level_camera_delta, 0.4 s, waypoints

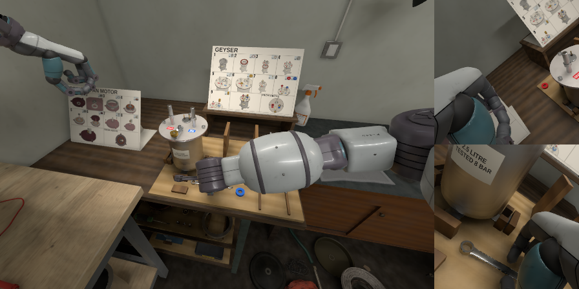R -19 557 411, -1 100 4, 14 -4 99, 12, tips 24 35 133, 26 81 135, 9 54 93. L -413 204 491, 0 100 0, -37 0 -93, 0, tips 24 -49 133, 28 -65 135, 9 -54 85. Base. Head 11 40. Camera 575, 0 64 77, 100 0 0

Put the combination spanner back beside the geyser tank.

R500500500500500500495t501504500i501495500m500500499 L500500500t500499500i500501499m500500500 B500500500
